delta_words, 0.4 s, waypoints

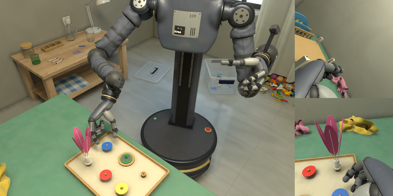R -155 632 592, 30 77 -57, -89 1 -47, 32, tips 15 14 124, 15 79 125, 7 44 74, -10 40 66, -21 39 60. L 253 360 592, -96 -4 -27, -27 -6 96, 96, tips 15 12 123, 21 -106 124, 4 -106 125, -13 -107 122, -28 -104 102. Camera 1446, 0 61 80, 100 1 0

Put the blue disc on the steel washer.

R left 3 down 18 near 6 tipaway 0 close 11t500508500i500493500m500500500r500500500l500500499 L right 0
